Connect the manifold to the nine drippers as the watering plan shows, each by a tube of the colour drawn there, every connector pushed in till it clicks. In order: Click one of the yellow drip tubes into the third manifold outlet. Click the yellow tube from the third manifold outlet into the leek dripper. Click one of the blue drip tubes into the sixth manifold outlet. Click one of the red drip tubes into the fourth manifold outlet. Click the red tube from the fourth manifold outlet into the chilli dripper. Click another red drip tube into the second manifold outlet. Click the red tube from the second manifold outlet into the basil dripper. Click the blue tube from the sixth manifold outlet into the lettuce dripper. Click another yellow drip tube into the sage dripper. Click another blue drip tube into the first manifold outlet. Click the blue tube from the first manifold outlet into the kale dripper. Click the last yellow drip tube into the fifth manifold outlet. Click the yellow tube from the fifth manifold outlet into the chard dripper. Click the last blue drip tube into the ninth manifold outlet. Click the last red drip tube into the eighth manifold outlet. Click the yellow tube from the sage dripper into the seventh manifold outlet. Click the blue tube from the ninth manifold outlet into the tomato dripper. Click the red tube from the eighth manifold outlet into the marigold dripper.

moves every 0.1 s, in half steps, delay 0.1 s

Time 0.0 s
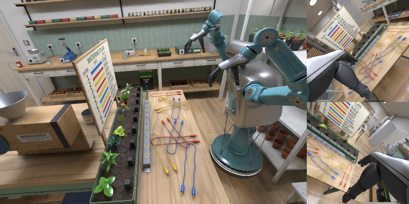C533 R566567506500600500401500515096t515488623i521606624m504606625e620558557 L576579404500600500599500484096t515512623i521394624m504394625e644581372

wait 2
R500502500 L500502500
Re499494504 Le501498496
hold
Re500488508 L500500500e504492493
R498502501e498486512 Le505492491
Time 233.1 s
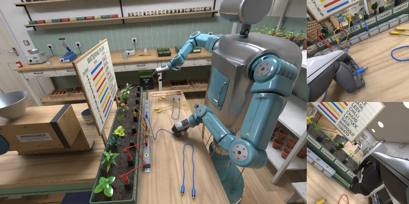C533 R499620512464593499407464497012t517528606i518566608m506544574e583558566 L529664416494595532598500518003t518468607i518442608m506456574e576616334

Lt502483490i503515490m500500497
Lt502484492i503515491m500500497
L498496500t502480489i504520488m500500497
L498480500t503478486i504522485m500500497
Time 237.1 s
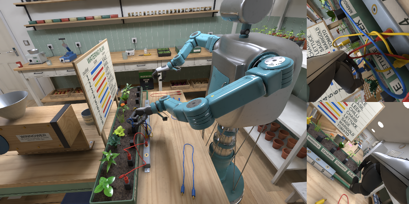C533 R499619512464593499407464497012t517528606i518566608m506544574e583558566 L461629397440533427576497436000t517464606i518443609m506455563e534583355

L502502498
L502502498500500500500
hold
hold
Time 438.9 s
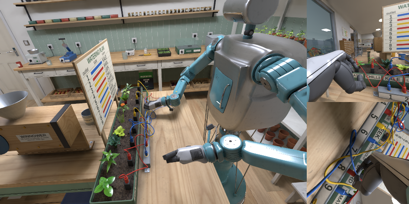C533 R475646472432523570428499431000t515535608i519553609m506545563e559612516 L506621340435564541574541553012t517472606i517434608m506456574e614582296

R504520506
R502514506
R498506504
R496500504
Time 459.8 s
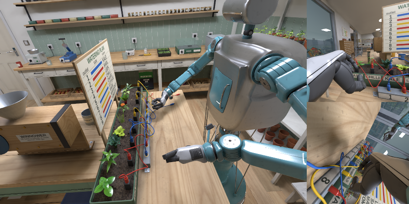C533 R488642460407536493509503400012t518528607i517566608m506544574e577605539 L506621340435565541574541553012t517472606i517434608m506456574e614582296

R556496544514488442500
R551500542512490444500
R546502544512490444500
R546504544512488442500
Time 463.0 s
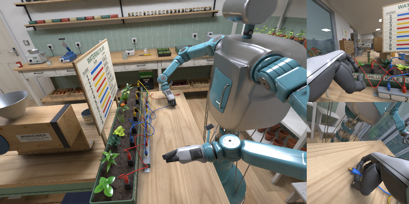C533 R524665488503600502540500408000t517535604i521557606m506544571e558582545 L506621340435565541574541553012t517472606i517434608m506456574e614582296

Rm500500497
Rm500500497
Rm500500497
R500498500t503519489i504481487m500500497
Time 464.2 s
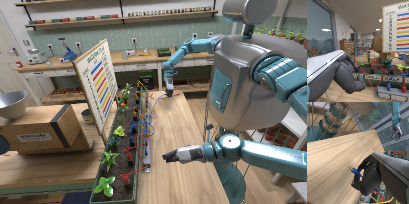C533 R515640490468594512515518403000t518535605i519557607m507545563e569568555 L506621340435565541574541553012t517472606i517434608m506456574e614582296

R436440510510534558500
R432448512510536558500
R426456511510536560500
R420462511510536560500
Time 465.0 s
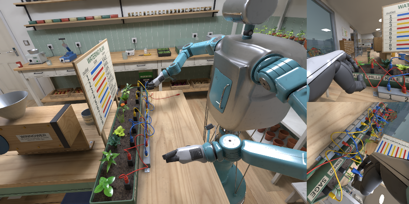C533 R480618496424538553449515415000t518535605i519557607m507545563e567576552 L506621340435565541574541553012t517472606i517434608m506456574e614582296

R399510516510532550500e444566430
R407524515508526544500e453564426
R436538512507518530500e468552439
R466544507505510516500
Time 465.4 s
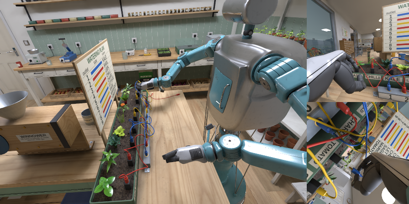C533 R460620500429508570430497429000t518535605i519557607m507545563e556590538 L505621340435565541574541553012t517472606i517434608m506456574e614582296

R486532505
R496514502
R500504502500502500500
hold
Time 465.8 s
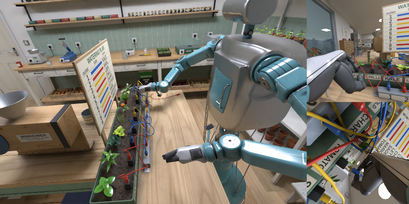C533 R458624500430504572428495431000t518535605i519557607m507545563e553594533 L506621340435565541574541553012t517472606i517434608m506456574e614582296

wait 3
R500502502
R500504502498500500500
R500508502
R500510502
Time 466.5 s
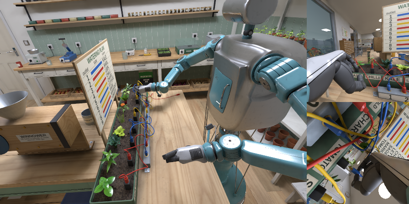C533 R458625501431504572428495431000t518535605i519557607m507545563e554595533 L506621340435565541574541553012t517472606i517434608m506456574e614582296

R500510500
R500510500
R500512500
R500518500
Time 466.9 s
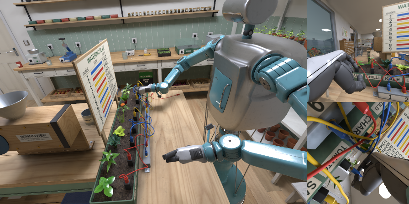C533 R458627501431504572428494431000t518535605i519557607m507545563e554596532 L506621340435565541574541553012t517472606i517434608m506456574e614582296

R502522500500500498500
R502522500500500496500
R502518500
hold
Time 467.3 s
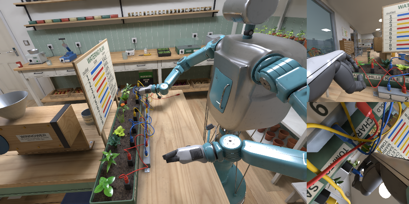C533 R458628501431504572428494431000t516536605i519557607m507545563e554597531 L506621340435565541574541553012t517472606i517434608m506456574e614582296

R502508502
R502502502500500500500
R502502504
R502502502
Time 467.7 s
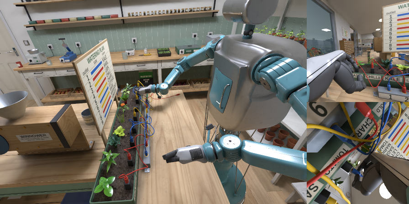C533 R458628501431505572428494431000t516536605i519557607m507545563e554596531 L506621340435565541574541553012t517472606i517434608m506456574e614582296

hold
hold
Rt504522486i505478485
Rt502513493i502487492m500499505
Rt501502499i500499498m500498508
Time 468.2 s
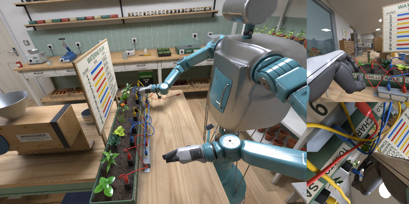C533 R458628501431504572428494431000t517536605i519557608m507545563e554596531 L506621340435565541574541553012t517472606i517434608m506456574e614582296

Rt501497501i499504500m500500506
Ri498504500m500500506
Rt501497501i499502500m500500505
R500498500t500496500i498504499
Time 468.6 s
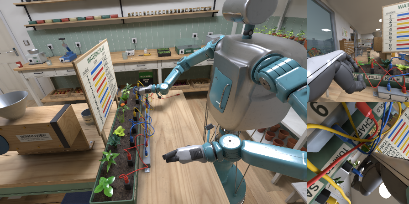C533 R458628501431505572428494431004t518533606i518561608m507544571e554597531 L506621340435565541574541553012t517472606i517434608m506456574e614582296

R500492498t500497500i498504499
R500486496
R502484496i499502500
R502488496
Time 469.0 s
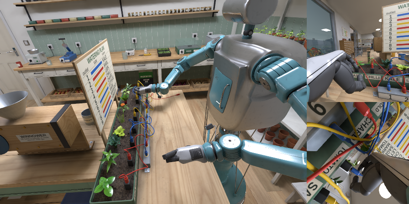C533 R458627501431505572428494431009t518530606i517565607m507543575e554596532 L506621340435565541574541553012t517472606i517434608m506456574e614582296

hold
R498498498i499500500
Rm499500499
hold
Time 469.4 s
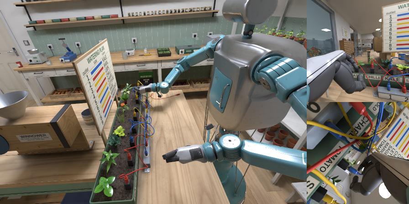C533 R458626500431505572428494431010t518529606i517566607m506543575e554596532 L506621340435565541574541553012t517472606i517434608m506456574e614582296

Rt500503500i500498500
R498500498t500502500i500499500
R496500496t500506498i501495498m501500498
R496500496t500503500i501496500m501500501
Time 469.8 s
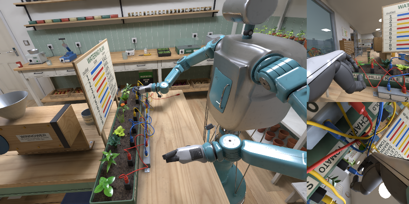C533 R458626500431505572428494431006t518532606i518563607m506543573e554596532 L506621340435565541574541553012t517472606i517434608m506456574e614582296

Ri501496501
Rt500496501i500496501
Ri500496500
Ri500495500
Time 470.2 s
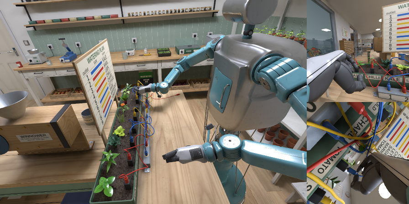C533 R458625499431505572428494431003t518532606i518558608m507543574e553596531 L506621340435565541574541553012t517472606i517434608m506456574e614582296

Ri501495500
Ri501495500
Ri501495500
Ri500498500
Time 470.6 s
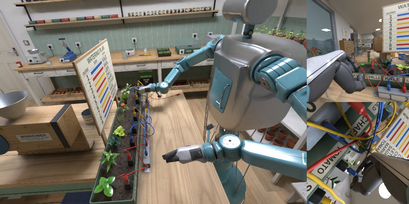C533 R458625499431505572428494431003t518530606i519553608m507543574e553596531 L506621340435565541574541553012t517472606i517434608m506456574e614582296

Rt501507497i501495496m500500499
Rt501514494i502489492m500500497
Rt502517492i503487490
Rt502517491i503486490m500500497
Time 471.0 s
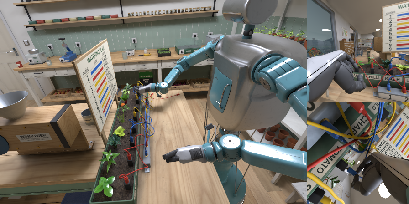C533 R458625499431504572428494431000t517534606i520551607m507543572e553596531 L506621340435565541574541553012t517472606i517434608m506456574e614582296

Rt503517491i504484489m500500497
Rm500500497
Rt503517490i504483487m500500497
Rt503518490m500500497
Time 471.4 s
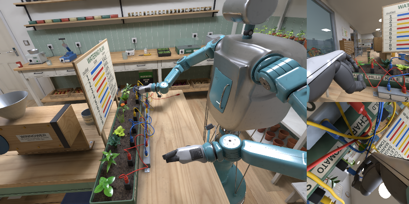C533 R458625499431504572428494431000t517535606i519550608m507543569e553596531 L506621340435565541574541553012t517472606i517434608m506456574e614582296

hold
Rt503519488i504482485m500500497
R502508500t504520487i505481484m500500497
R502516500
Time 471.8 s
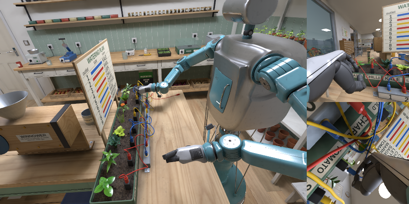C533 R458625499431504572428494431000t517535606i519550608m507543565e553596531 L506621340435565541574541553012t517472606i517434608m506456574e614582296

R502522500m500501498
R504528500
R506532502
R506536502
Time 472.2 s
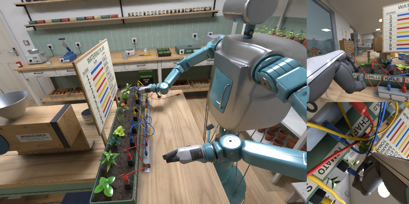C533 R458626499431503572428493431000t515536606i519551609m507544563e553597531 L506621340435564541574541553012t517472606i517434608m506456574e614582296

R506536502t505520487i505480483m500501500
hold
hold
R506526500
R504518500
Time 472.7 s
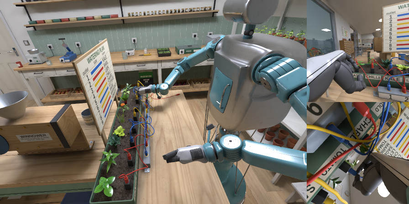C533 R458627500431503572428493431000t515536606i519551609m507545563e554597530 L506621340435564541574541553012t517472606i517434608m506456574e614582296

R502508500e498492504
R500500500
R500492500
R500492500
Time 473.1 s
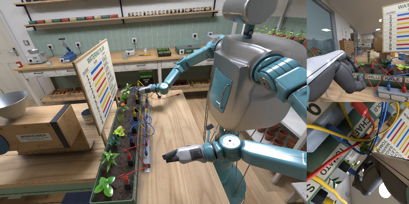C533 R458627500431505572428494431000t516536606i519551609m507545563e553596531 L505621340435565541574541553012t517472606i517434608m506456574e614582296

Rt503517490i504483486m500500499
Rt502513493i503486490
Rt502510495i502489492
hold
Rt501510495i502490493m500500501
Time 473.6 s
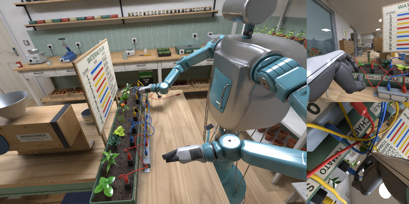C533 R458626500431505572428494431000t518535607i520550609m507545562e553596531 L505621340435565541574541553012t517472606i517434608m506456574e614582296

Rt500506497i500498496m500499505
Rt500500499i499507498m499498508
R500496500t500498500i499510499m499499510
Rt500497501i499510501
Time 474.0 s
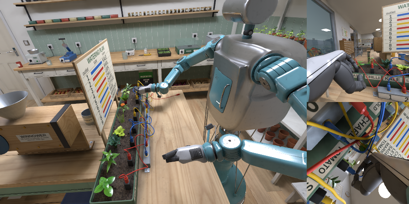C533 R458626500431504572428494431000t518535606i519554607m506543568e553596531 L506620340435565541574541553012t517472606i517434608m506456574e614582296

Ri499508501m500500504
Rt500499500i499505501m500500502
hold
R506502494t500495501i499508500m500500501
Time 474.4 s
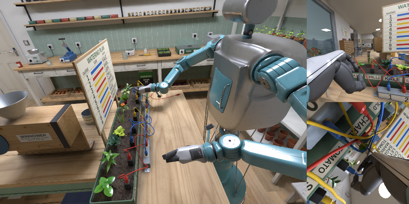C533 R458626500431504572428494431005t518533607i518563608m506544574e553595532 L506621340435565541574541553012t517472606i517434608m506456574e614582296

R520502487t500495501i499508500
R539494481502500496500t500496500i499507500
R555478482506498492500
R562460488515492483500
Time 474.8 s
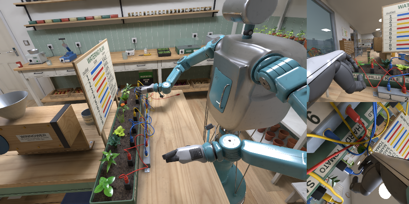C533 R463625497431505572428496431013t518528607i517569608m506543575e555596533 L505621340435565541574541553012t517472606i517434608m506456574e614582296

R564442498525488467500i499500500m500500499
R562430510534486451500i501496500e512418560
R561424518532486443500
R563430528526488439500
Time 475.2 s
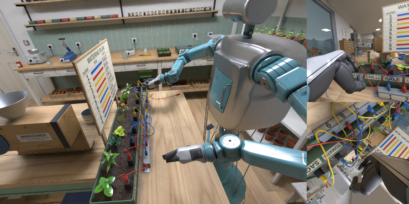C533 R476612497427512567438528427013t518528607i517569608m506543574e558585543 L506621340435565541574541553012t517472606i517434608m506456574e614582296

R567442536520492435500i500498500
R572460545512496434500
R580480551504500436500
R584500553498500438500
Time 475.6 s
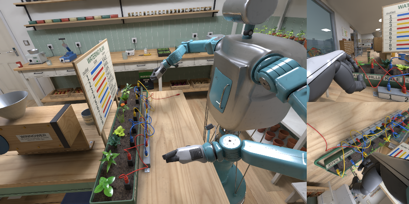C533 R491603505434536566463560429012t518528607i518566608m506543574e563569552 L505621340435565541574541553012t517472606i517434608m506456574e614582296

R586522551490502440500
R584538547484502443500
R580552545480502445500
R577562541476500447500
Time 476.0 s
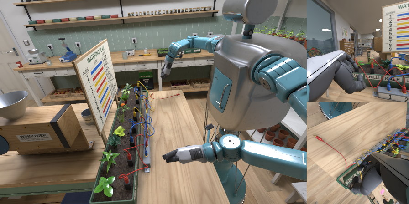C533 R510609515455565561490564424012t518528607i517566608m506543574e574562558 L506621340435565541574541553012t517472606i517434608m506456574e614582296

R571570535472498449500
R563576528468496451500
R557582524466494451500
R551586520464492453500
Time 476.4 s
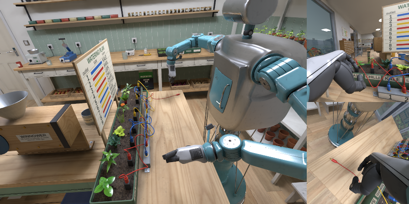C533 R526626521483588543513546412012t518528607i517566608m506543574e584560561 L506621340435565541574541553012t517472606i517434608m506456574e614582296

R545592518460490457500
R540592513459488463500
R532588511465488469500
R522576507473490477500e461538483
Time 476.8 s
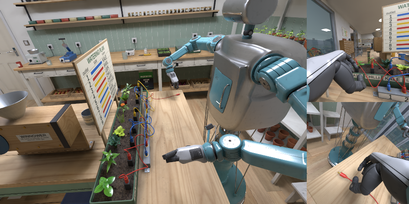C533 R537646524510598516530512405012t518528607i517566608m506543574e582565560 L506621340435565541574541553012t517472606i517434608m506456574e614582296

R514560503484494487500
R506538502494498496500
R504518502
R500504500
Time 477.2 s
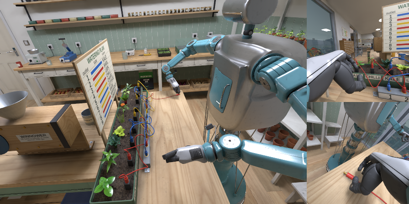C533 R540657524518598506534499406012t518528607i517566608m506543574e576572557 L506621340435565541574541553012t517472606i517434608m506456574e614582296

hold
hold
hold
R504506502500498500500t500501500i500499500
R506512504t500502499i500497499
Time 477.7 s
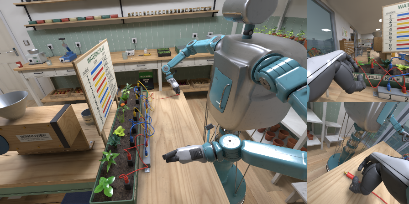C533 R539657524518598506534500406012t518528607i517566608m506543574e576572557 L506621340435565541574541553012t517472606i517434608m506456574e614582296

R504524504502496500500t500501500i500499500
R502532502502494500500
R502530500
R500522500500498500500
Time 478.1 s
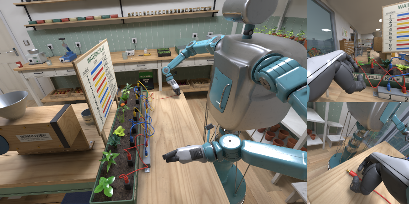C533 R540661525518598507536500407010t518529606i518565608m506543574e575574556 L506621340435565541574541553012t517472606i517434608m506456574e614582296

R500512500
Rt500502500i500497500
Rt500504500i500495500
R502500500i501495500
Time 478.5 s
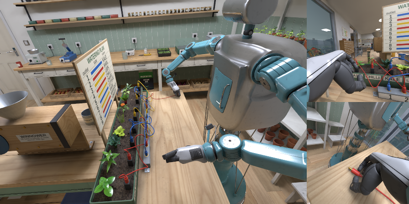C533 R540664525518598507537500407009t517529607i518564608m506543574e574576555 L506621340435565541574541553012t517472606i517434608m506456574e614582296

Rt500503500i501495500
Rt500502500i501495500
Rt500499500i500499500
Rt501505497i501494496m500500499
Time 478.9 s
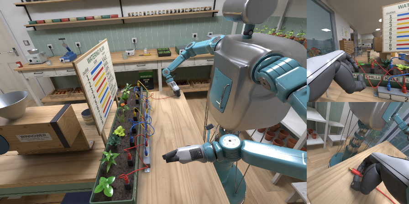C533 R541664525518598507537500407003t517533607i519559608m506543574e574575555 L506621340435565541574541553012t517472606i517434608m506456574e614582296

Rt501513492i502488491m500500497
Rt502518489i503483488m500500497
Rt502516491i503485491m500500497
Rt502517491i503483490m500500497
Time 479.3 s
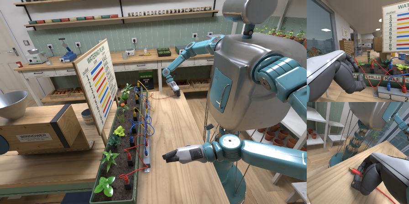C533 R541664525518598507537500407000t518535605i519557606m506543571e574575555 L505621340435565541574541553012t517472606i517434608m506456574e614582296

R500490500t503521488i504479487m500500497
R498470498502500502500t503522487i504478485m500500497
R490446492502504508500t504523486i505477484m500500497
R481424481503510518500t504523485m500500497
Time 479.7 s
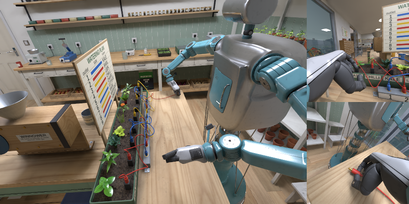C533 R540660524516598508537502407000t517536605i519557607m506543567e576572557 L505621340435565541574541553012t517472606i517434608m506456574e614582296

R469412469505516528500
R456410454507522534500m500501498
R444418442507524540500
R436428436508526544500
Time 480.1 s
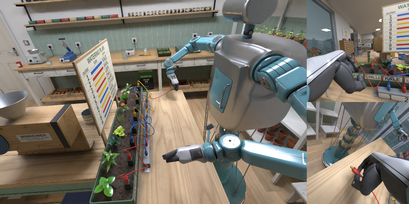C533 R533644518499599511526511404000t517536605i518557608m506544564e583565560 L506621340435565541574541553012t517472606i517434608m506456574e614582296

R432440432508526546500
R431448427508528548500
R429456425508528548500
R429462425508528550500
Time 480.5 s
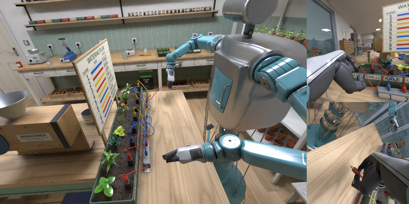C533 R518630504469593521501523403000t517536605i518557608m506544564e583562560 L506621340435565541574541553012t517472606i517434608m506456574e614582296

R427468425510530550500e431532473
R425474423510530550500
R419478421510530552500
R419482421508530552500
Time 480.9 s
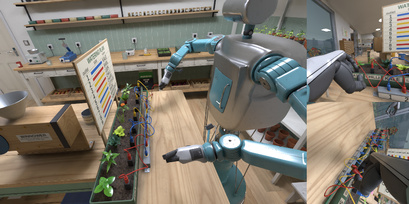C533 R501622489444575537472525407000t517536605i518557608m506544564e569569555 L506621340435565541574541553012t517472606i517434608m506456574e614582296

R417486421508530550500
R415492421510528548500
R413500417510528546500
R411508415510528544500
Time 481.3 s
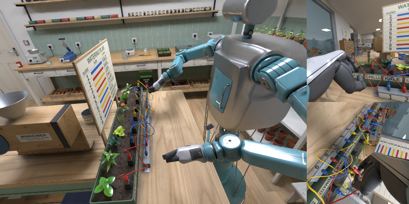C533 R483618472431549553446514417000t517536605i518557608m506544564e550585535 L506621340435565541574541553012t517472606i517434608m506456574e614582296

R415518419511524540500t504522486i506477482m500501499e451544366
R423526427511520534500e464530375
R440534444507514524500e480522397
R463540467503508514500
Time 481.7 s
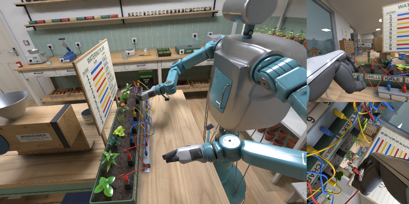C533 R464619456431524568430500429000t518536605i518557608m506545563e539595507 L505621340435565541574541553012t517472606i517434608m506456574e614582296

R483534485504504506500
R494522498
hold
hold
